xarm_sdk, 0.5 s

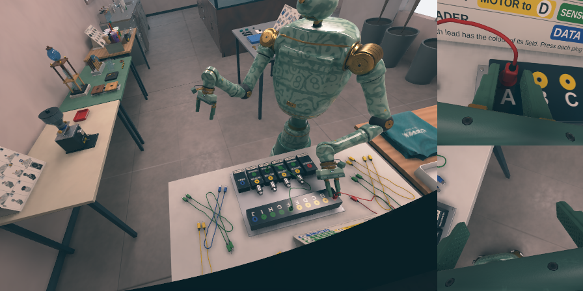R 541 -309 309, 42 0 -91, 0 -100 0, 110. L 400 420 82, 53 64 -56, 77 -64 0, 28. Base. Camera 1033 443 985, -40 -55 -73, -71 69 -13
right.set_servo_cartesian([541.4, -309.2, 308.6, 179.8, -24.9, 0.2])
right.set_gripper_position(850)
left.set_servo_cartesian([399.8, 420.1, 81.8, -179.7, -56.0, 49.7])
left.set_gripper_position(216)
base.move(0.0, 0.0, 0.0)

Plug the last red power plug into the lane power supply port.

right.set_servo_cartesian([541.5, -309.3, 308.5, 179.8, -24.9, 0.2])
left.set_servo_cartesian([384.7, 404.3, 105.8, -179.8, -54.5, 50.2])
left.set_gripper_position(200)
base.move(0.0, 0.1, 0.0)
